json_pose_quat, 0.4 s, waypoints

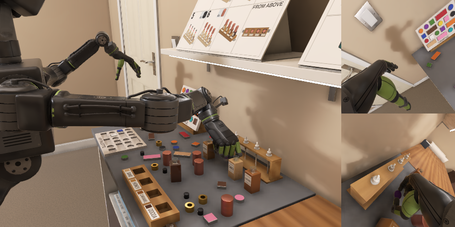R 606 -233 22, 0 0 -100, 25 -97 0, 11, tips 18 28 106, 18 65 107, 6 44 65, -10 41 58, -21 41 53. L 480 449 215, 1 0 -100, -100 0 -1, 96, tips 15 12 123, 21 -106 124, 4 -106 125, -13 -107 122, -28 -104 102. Base. Camera 126 -876 448, 38 87 -31, 91 -42 -4
{"right": {"position": [0.606, -0.233, 0.022], "rotation": [0.001, -0.992, -0.126, -0.002], "gripper": 0.011, "thumb": [0.018, 0.028, 0.106], "index": [0.018, 0.065, 0.107], "middle": [0.006, 0.044, 0.065], "ring": [-0.010, 0.041, 0.058], "little": [-0.021, 0.041, 0.053]}, "left": {"position": [0.480, 0.449, 0.215], "rotation": [0.002, -0.707, 0.707, -0.002], "gripper": 0.096, "thumb": [0.015, 0.012, 0.123], "index": [0.021, -0.106, 0.124], "middle": [0.004, -0.106, 0.125], "ring": [-0.013, -0.107, 0.122], "little": [-0.028, -0.104, 0.102]}, "base": [0.000, 0.000, 0.000]}

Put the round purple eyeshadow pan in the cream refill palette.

{"right": {"position": [0.593, -0.231, 0.046], "rotation": [0.002, -0.991, -0.136, -0.003], "gripper": 0.000, "thumb": [0.018, 0.034, 0.104], "index": [0.019, 0.058, 0.105], "middle": [0.006, 0.045, 0.063], "ring": [-0.011, 0.042, 0.056], "little": [-0.021, 0.041, 0.051]}}
